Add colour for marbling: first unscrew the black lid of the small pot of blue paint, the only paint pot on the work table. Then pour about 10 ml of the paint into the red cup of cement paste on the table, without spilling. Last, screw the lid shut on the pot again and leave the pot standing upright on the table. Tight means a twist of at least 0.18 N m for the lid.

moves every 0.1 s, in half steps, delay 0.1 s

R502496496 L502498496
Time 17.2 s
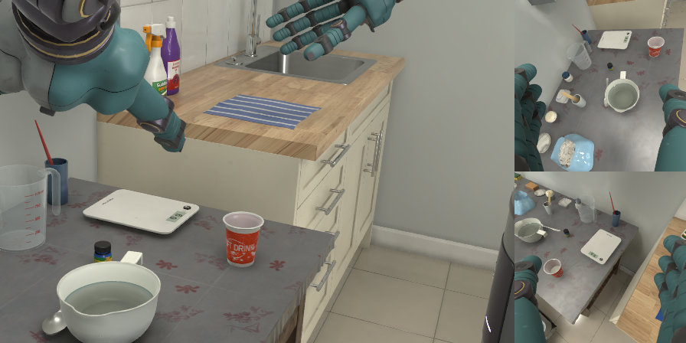C520 R525557620418553478475501597201t500381732i537616735m500616735r463616735e630429570 L449554451484554582596529499202t500620732i537383734m500383734r463383734e530417367

Li500497499r500497499
L500496498i500483493r500483493
R500494498 Li500472487r500472487
Li500463478r500463478
hold
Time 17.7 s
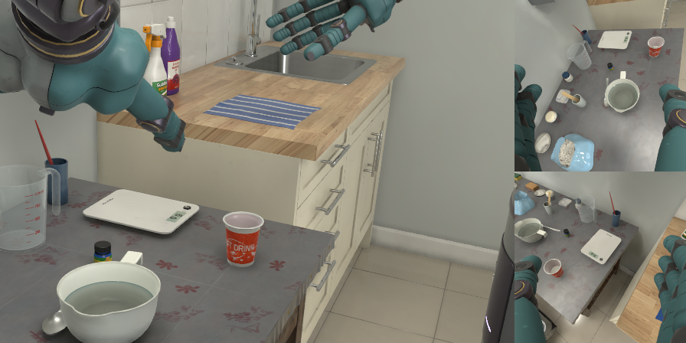C520 R524557620418553478475501597201t500381732i537616735m500616735r463616735e630429570 L449554451484554582596529499202t500620732i537356722m500383734r463356722e530417367

Li500480484r500480484
Li500489491r500489491
hold
hold
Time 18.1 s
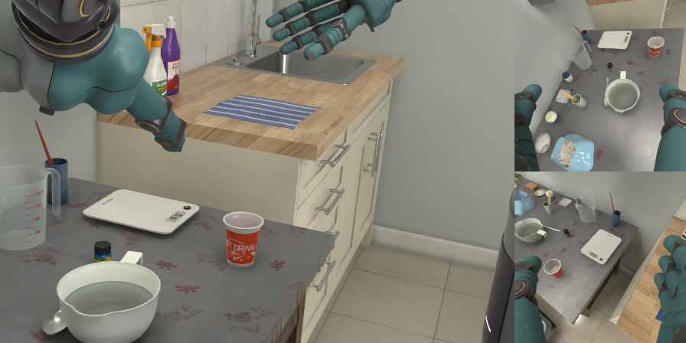C520 R524557620418553478475501597201t500381732i537616735m500616735r463616735e630429570 L449554451484554582596529499202t500620732i537336706m500383734r463336706e530417367

Ri500504499r500504499
Ri500517493r500517493
Ri500528487r500528487
Ri500537478r500537478
Ri500527482r500527482
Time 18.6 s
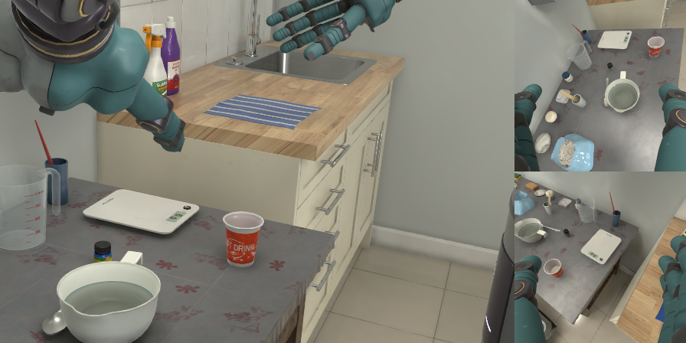C520 R524557620418553478475501597201t500381732i537632729m500616735r463632729e630429570 L449554451484554582596529499202t500619732i537336706m500383734r463336706e530417367

Ri500520485r500520485
Ri500511491r500511491
hold
Rt500501500i500501499r500501499 Lm500501500
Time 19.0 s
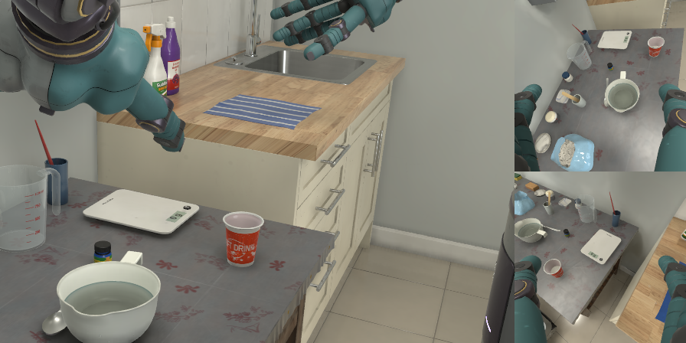C520 R524557620418553478475501597201t500380732i537663708m500616735r463663708e630429570 L449554451484554582596529499202t500619732i537336706m500383734r463336706e530417367

R500498494t500506500m500494500 L502498498t500494500m500506500
R501498492t500512500m500489500 L502500502t500488500m500512500
R499502488500502502500t500511500m500489500 L499502510496498498500t500489500m500512500
R497504482500502504500t500510499m500489499 L499504518494496496500t500491500m500511500
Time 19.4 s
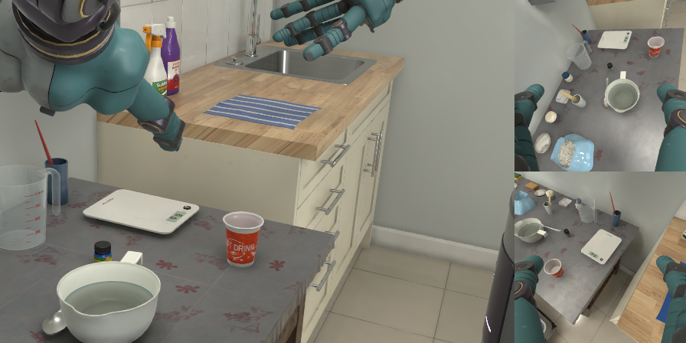C520 R524557620418553479475501597190t500389732i537662709m500608735r463662709e631429570 L449554452484555582596529499190t500611732i537336706m500393735r463336706e530417368

R496510476500502506500t500507499m500489499 L498508526492494495500t500493500m500511500
R494512469500502506500t500506500m500489500 L498514534490492495500t500494500m500511500
R493516461500504506500t500506500m500488500 L497518544486490495500t500494499m500511499
R491520455499504508500t500507500m500487500 L496520552484488493500t500493499m500511500
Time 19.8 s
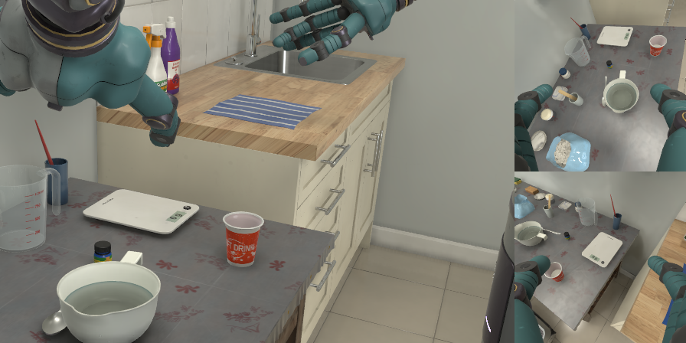C520 R523560614416550480477501597168t500398732i537662709m500594734r463662709e632430571 L448557458483561578597524502168t500602733i537336706m500406735r463336706e529416373

R490524449499504510500t500508500m500488500 L494522558482488493500t500492499m500512500
R488526445499506510500t500508500m500488500 L493522564482488493500t500492500m500513500
R486528441499506510500t500508500m500487500 L493524568481486491500t500491500m500512500
R485530437497504510500t500509500m500488500 L493526568481486491500t500491500m500512500
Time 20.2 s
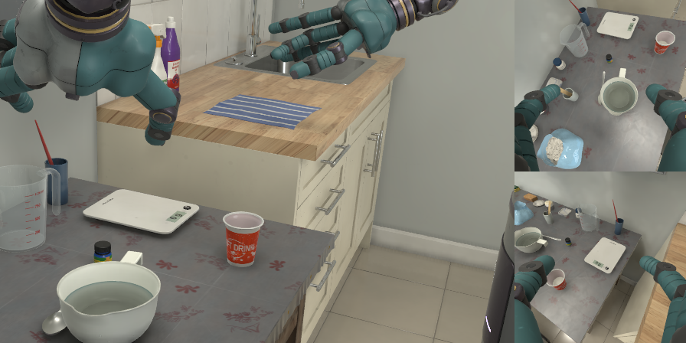C520 R520566605412544484481499598147t500406732i537662709m500581734r463662709e632432572 L446563470482570569598519507148t500595732i537336706m500419734r463336706e528416382

R485530437497504512500t500509499m500488500 L491524568480486493500t500490500m500512500
R484530439499504512500t500510499m500488500 L491524568480486493500t500490500m500512500e504508613
R486530439499504510500t500510500m500488500 L493524570482486493500t500490500m500512500e509514627
R487530437497504510500t500510500m500488500 L493526570482488493500t500490500m500512500
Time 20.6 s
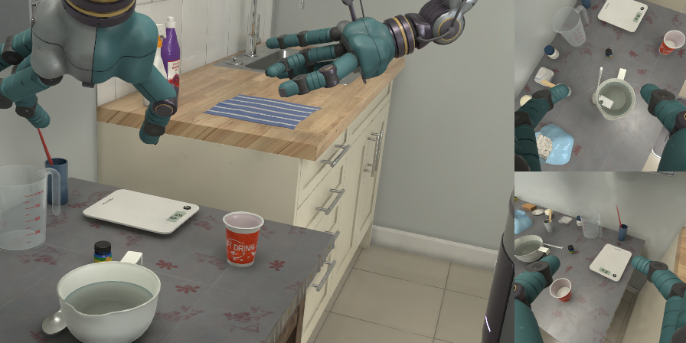C520 R516574591407535488486498599119t500417732i537662709m500564734r463662709e632440579 L444570487482581555598511516120t500583732i537336706m500435734r463336706e529418410

R487530437497506510500t500511500m500488500 L493526568480488493500t500490500m500512500
R485530437497504512500t500511500m500488500 L491526568480486493500t500490500m500512500
R485530437497504512500t500510500m500488500 L493526570480486493500t500490500m500512500
R484532439497504510500t500512500m500490500 L493528570480488495500t500489500m500511500
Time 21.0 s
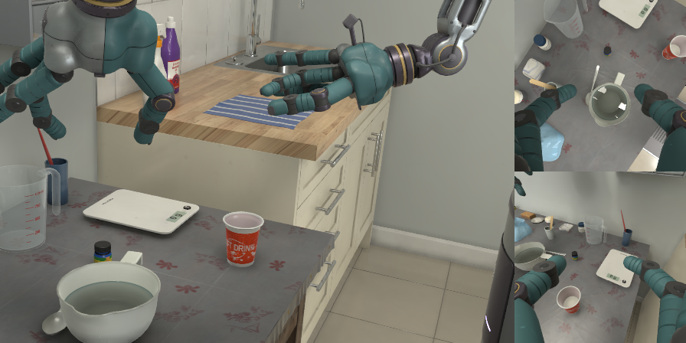C520 R512581578404527492491498600093t500429732i537662709m500550734r463662709e629452586 L442577501485590542597505525095t500572732i537336706m500449735r463336706e533425439

R484530439499504510500t500512500m500495500 L493532570480488495500t500488500m500505500
R485530437499504512500t500512500m500497500 L491538568482488493500t500488500m500504500
R485530437497504512500t500512500 L491550568482488493500t500488500
R485530437497504510500t500512500 L491562566482488495500t500488500
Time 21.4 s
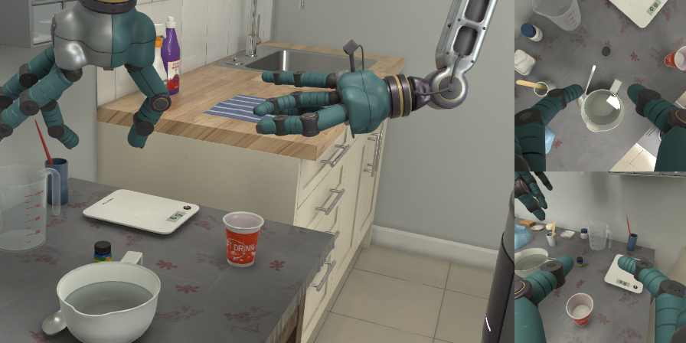C520 R509588565402519497496498600073t500442732i537662709m500543734r463662709e624469594 L440586516489596527594501534074t500559732i537336706m500457734r463336706e537443464

R484530439497504510500t500512500e480598529 L493568562484488495500t500488500e498614584
R484530439497504512500t500502500i500501499m500494499r500501499 L494570556488490495500t500499500i500501501m500502500r500501501e489616565
R486528441499504512500t500509497i500498502m500481495r500498502 L495570548490492497500t500494498i500505504m500513497r500505504
R486526443499504510500t500504500i500502498m500501500r500502498 L495570540492494497500t500497500i500500501m500501500r500500501
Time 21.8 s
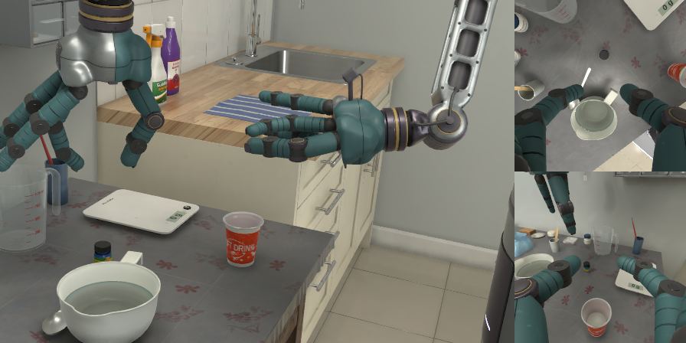C520 R506594555401512500500499600061t500452732i537662709m500541734r463662709e621486598 L438599528494599514591500541062t500549732i537336706m500459734r463336706e536462477

R488522449497504508500t500509499i500501499m500494499r500501499 L494564532496494498500t500495500m500497501
R489520455497502508500t500500501i500504496m500511503r500504496 L496560526498496498500t500496501
R491518461500502506500t500499501i500505496r500505496 L499556518500496500500
R492516467500502506500 L499552512500498500500m500499500
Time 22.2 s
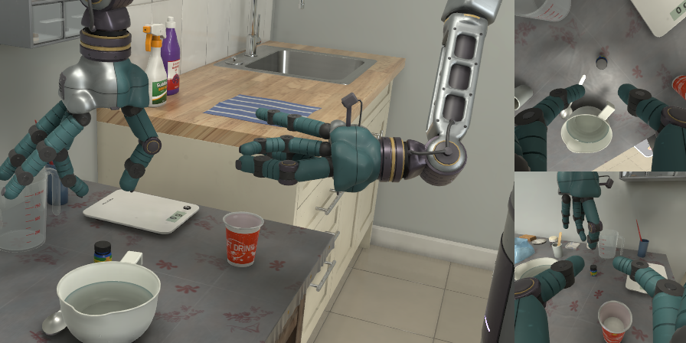C520 R502600543400504504504499600050t500458731i537660711m500537734r463660711e615509600 L437616537497600506589500546057t500545732i537336707m500460735r463336707e530486482

R496510472i500504496r500504496 L500544504
R496508476500500504500 L500534500
R497504482 L500522496
R499502490 L500512496
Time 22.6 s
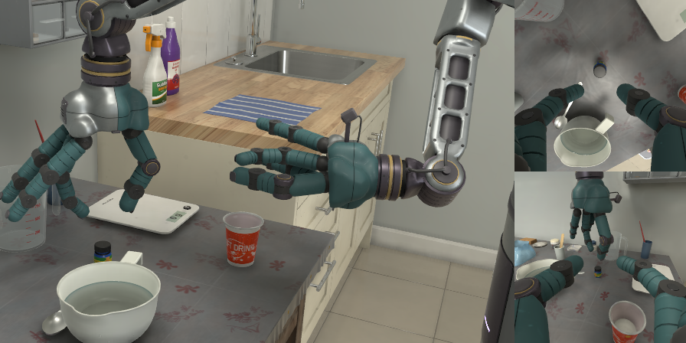C520 R501603538400500506506500600057t500456732i537664706m500541735r463664706e613518599 L437626538497600505589500546056t500544732i537336707m500459735r463336707e528493482

R500498494500500500500
hold
hold
hold
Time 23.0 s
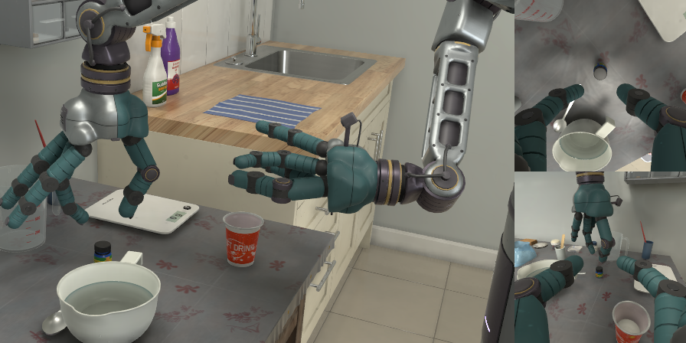C520 R501603537400500506506500600057t500456732i537664706m500541735r463664706e612518599 L437627538497600506589500546056t500544732i537336707m500459735r463336707e528493482

hold
hold
R500496496 L502496496
R502494494 L502494494
L502492494
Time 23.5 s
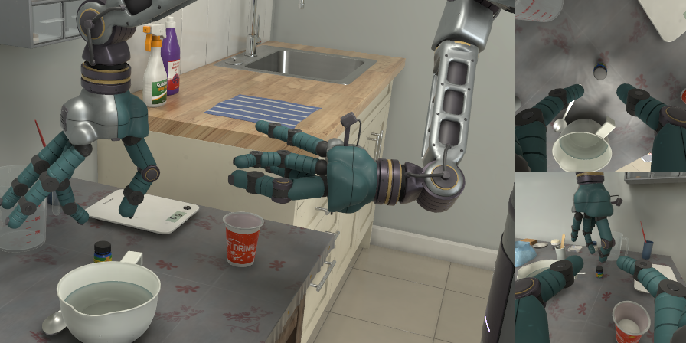C520 R501603537400500506506500600057t500456732i537664706m500541735r463664706e612518599 L437627538497600506589500546056t500544732i537336707m500459735r463336707e528492482

hold
hold
hold
L498502502t500499500m500501500
L495510508t500494499i500503502m500508498r500503502
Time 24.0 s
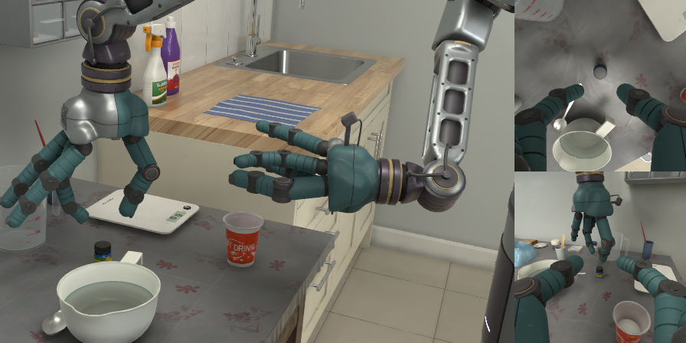C520 R501603537400500506506500600057t500456732i537664706m500541735r463664706e612518599 L437627538497600506589500546056t500544732i537336707m500459735r463336707e528492482

L495532510t500497500i500499500m500503500r500499500
L495550508t500494498i500501501m500508498r500501501
L496560502t500488497i500507506m500516496r500507506e486572495
L500558500t500500501i500499500m500499500r500499500
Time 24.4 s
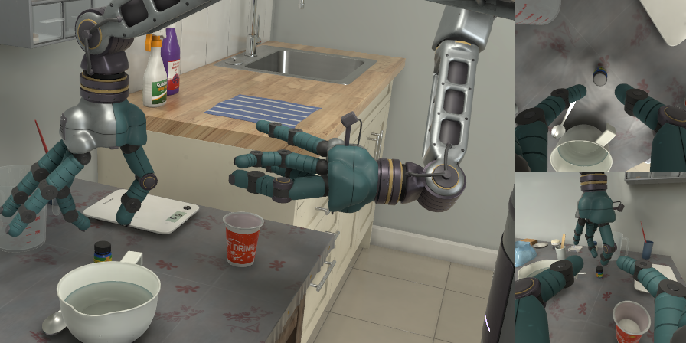C520 R501603537400500506506500600057t500456732i537664706m500541735r463664706e612518599 L435635540497600505589500546045t500539731i537337707m500466733r463337707e525505481

L502546498t500503501m500494502
L502530496
L502512498
hold
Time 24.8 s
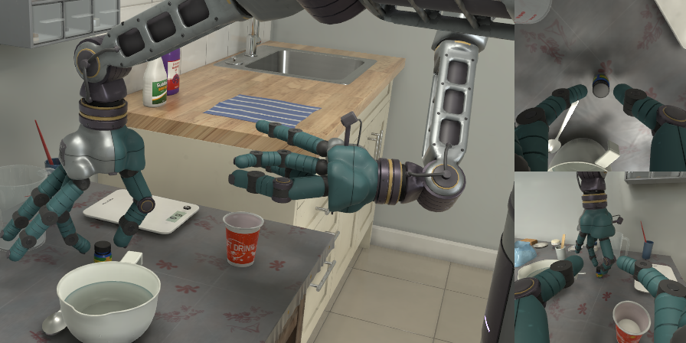C520 R501603537400500506506500600057t500456732i537664706m500541735r463664706e612518599 L435645540497600506589500546047t500539732i537336707m500464734r463336707e524511481

hold
hold
L502502494t500496500m500505500
L502506494
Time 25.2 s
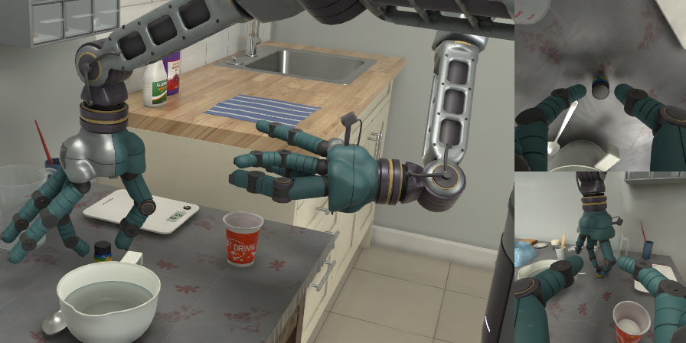C520 R501603537400500506506500600057t500456732i537664706m500541735r463664706e612518599 L435645540497600506589500546048t500540732i537336707m500463735r463336707e524511481

L502504494t500496500m500505500
Lt500496500m500505500
Lt500496500m500505500
Lt500496500m500505500
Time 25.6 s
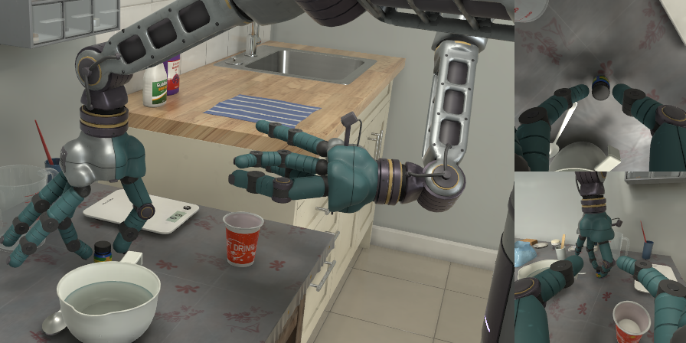C520 R501603537400500506506500600057t500456732i537664706m500541735r463664706e612518599 L435647540497600506589500546039t500536732i537336707m500469735r463336707e524511481

Lt500496500m500505500
Lt500496500m500505500
Lt500496500m500505500
Lt500501500m500501500
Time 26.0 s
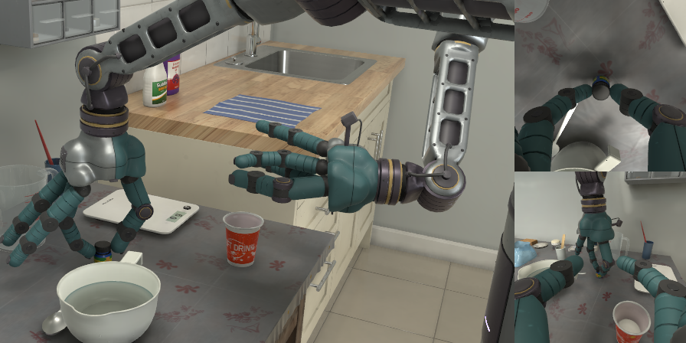C520 R501603537400500506506500600057t500456732i537664706m500541735r463664706e612518599 L435646540497600506589500546027t500530732i537336707m500475735r463336707e524511481

L502492496t500491497i500504504m500515494r500504504
L502486496t500482493i500510508m500529487r500510508
L502474498t500474489i500510508m500539481r500510508
R500496498 L502464498i500510508m500537482r500510508
R498496498 L502454496t500475490i500510507m500537482r500510507
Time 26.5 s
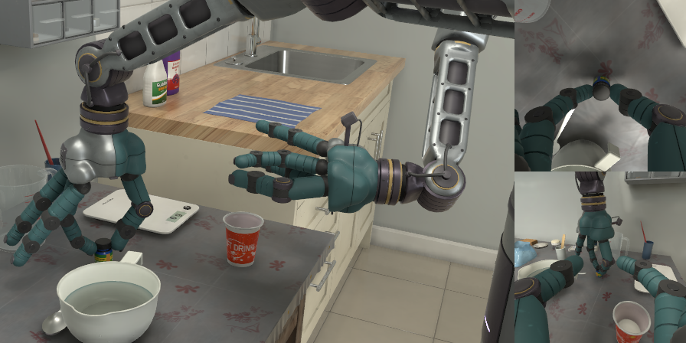C520 R501603537400500506506500600057t500456732i537664706m500541735r463664706e612518599 L435643540497600506589500546023t500529731i537346715m500478734r463346715e525507481

R494498498 L502446496i500510507r500510507
R490500497 L504442496500504500500i500511507r500511507
R488500497 L508440497500508500500i500511507r500511507
R484500499 L512440497498514498500i500511506r500511506
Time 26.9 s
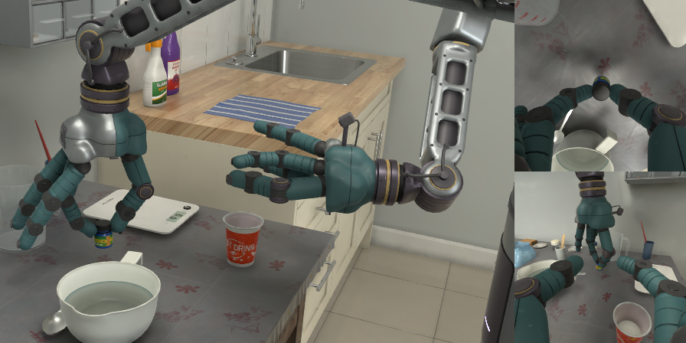C520 R499604537400500506506500600057t500456732i537664706m500541735r463664706e611519599 L436633540496600507590500544023t500529731i537357723m500477734r463357723e527496482

R482502499500500500500 L516440497498520498500i500511506r500511506
R480502499e492508497 L520442497498528500500i500509505r500509505e512468503
R480502501 L524440496498532500500i500509504r500509504e514468505
R480504501 L526440496498534498500
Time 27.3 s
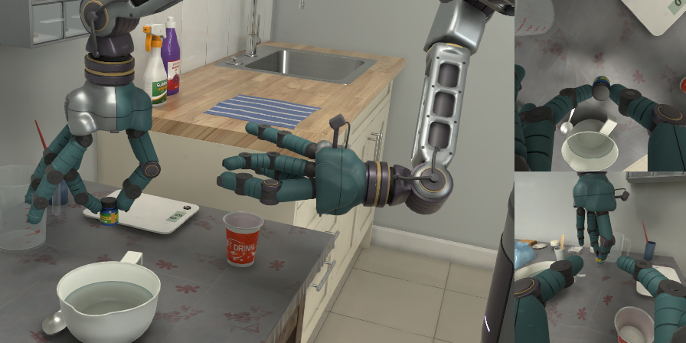C520 R494605537400500506506500600057t500456732i537664706m500541735r463664706e609520598 L439621540497600508596501528023t500528731i537370730m500477734r463370730e531485483

R478504498 L526440496498536498500
R478502498 L526442496498536498500
R478502498 L528444496498536498500
R478504500 L530452496496536498500
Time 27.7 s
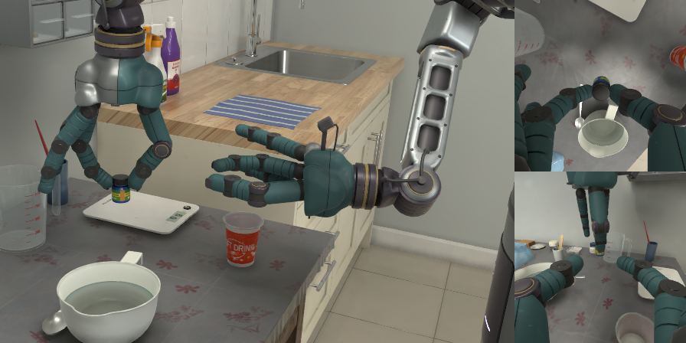C520 R490606537400500506506500600057t500456732i537664706m500541735r463664706e606521598 L444610540499600508600501504023t500528730i537375732m500477734r463375732e534476482

R478504500 L528460496498536498500
R480502501 L528468498498536498500
R480502499 L526476496498536500500
R478502498 L528486496498536498500
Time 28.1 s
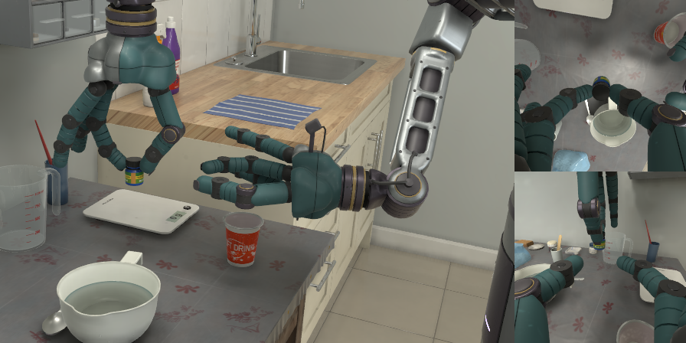C520 R485608538400500506506500600057t500456732i537664706m500541735r463664706e603522597 L450602540501600508597501475023t500528730i537375732m500477734r463375732e536467480

R478502498 L528492496498536498500
R480504501 L526494496498534498500e500504502
R482502499 L526496498500534500500e502504504
R484500499 L522496498500530500500
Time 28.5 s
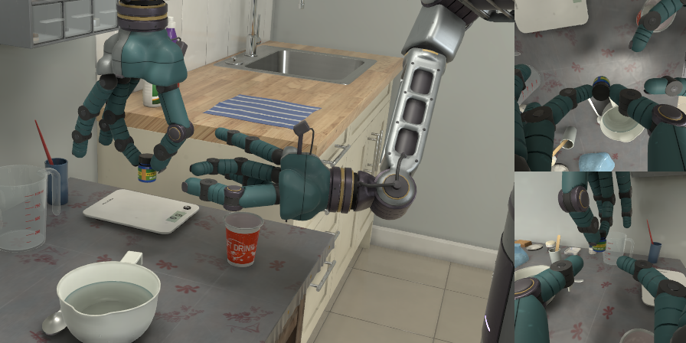C520 R479609538400500506506500600057t500456732i537664706m500541735r463664706e600523595 L457600539503600506585501447023t500528730i537375732m500477734r463375732e538462479

R486500499 L520496495498524498500
R490500499 L516494497498518498500
R494500498 L514496497500514500500
R496498498 L510496497500510500500
